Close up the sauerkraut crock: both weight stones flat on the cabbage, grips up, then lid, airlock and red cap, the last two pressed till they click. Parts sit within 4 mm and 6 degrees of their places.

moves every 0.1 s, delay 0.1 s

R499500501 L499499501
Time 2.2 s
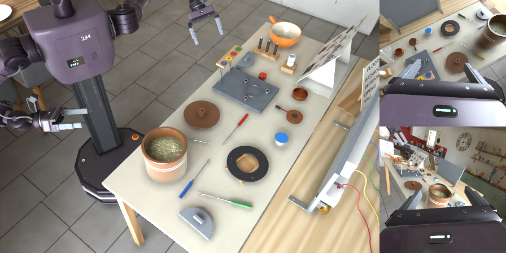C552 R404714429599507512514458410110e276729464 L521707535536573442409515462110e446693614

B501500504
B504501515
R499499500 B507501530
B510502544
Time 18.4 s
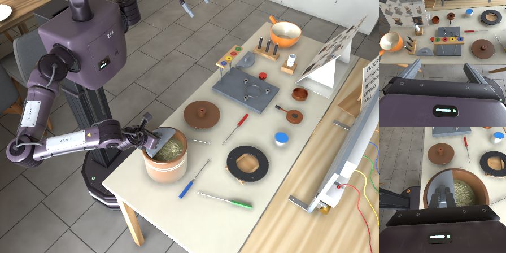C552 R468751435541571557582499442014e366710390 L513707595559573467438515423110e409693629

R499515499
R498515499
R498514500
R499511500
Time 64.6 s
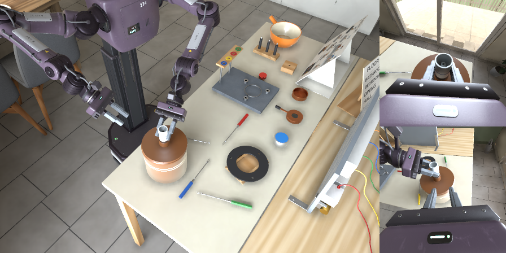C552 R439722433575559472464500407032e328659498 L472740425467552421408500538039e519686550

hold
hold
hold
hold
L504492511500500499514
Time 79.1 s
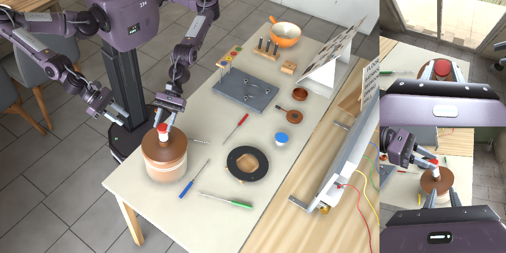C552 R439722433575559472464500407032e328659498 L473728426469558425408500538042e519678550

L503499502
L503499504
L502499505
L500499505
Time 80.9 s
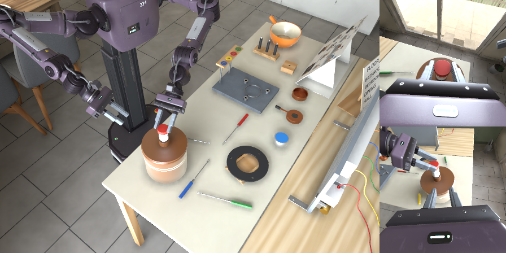C552 R439722433575559471464500407032e328659498 L473730427469556424408500538042e519680551

L501499502
L500498502
hold
hold
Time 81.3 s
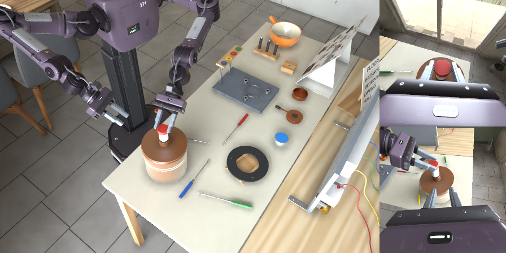C552 R439722433575559472464500407032e328659498 L473730427469558425408500538042e519680551

hold
L500497502500500500518
hold
hold
hold
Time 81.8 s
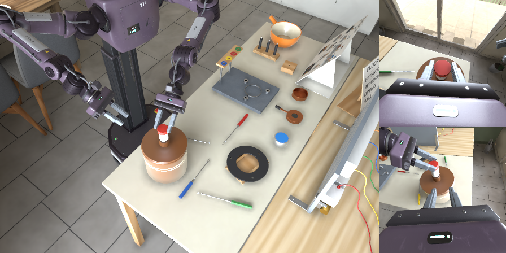C552 R439722433575559472464500407032e328659498 L473730427469558425408500538042e519680550

hold
L500500502
L501499503
L503494508
L505487515
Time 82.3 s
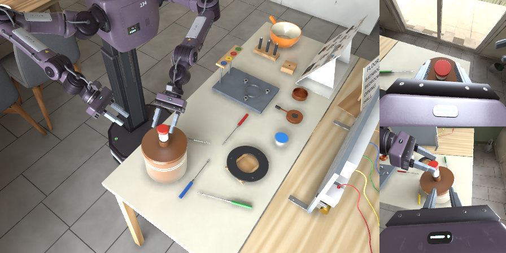C552 R439722433575559472464500407032e328659498 L473730427469558425408500538060e519679551

L508481523
L511478529
L512479530
L511484528
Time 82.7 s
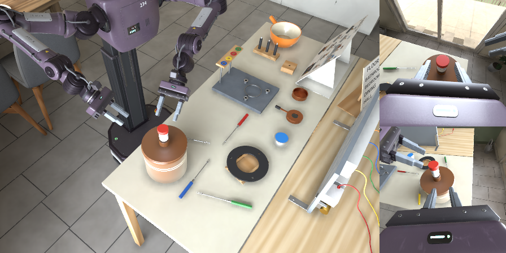C552 R439722433575559472465500407032e328659498 L477722437469558424408500538060e526675558

L508488523
L506492517
L503495509
L501498504
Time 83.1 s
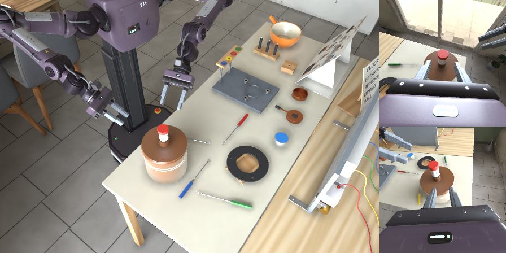C552 R439722433575559472464500407032e328659498 L481717445469558425408500538060e533672567

hold
hold
hold
hold
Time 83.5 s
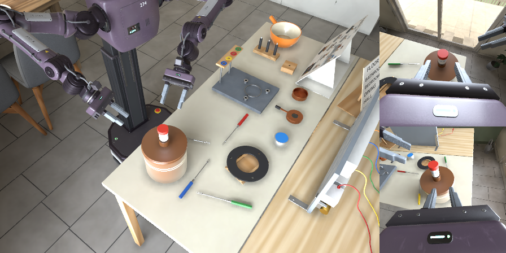C552 R439722433575559472464500407032e328659498 L481717446469558425408500538060e533672567

hold
hold
hold
hold
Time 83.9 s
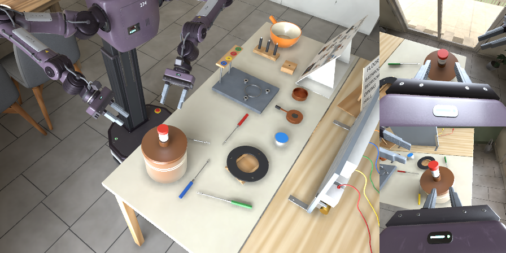C552 R439722433575559472464500407032e328659498 L481717446469558425408500538060e533672567

hold
hold
hold
hold
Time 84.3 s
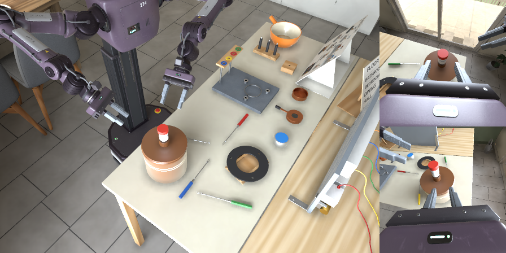C552 R439722433575559472464500407032e328659498 L481717446469558425408500538060e533672567

done
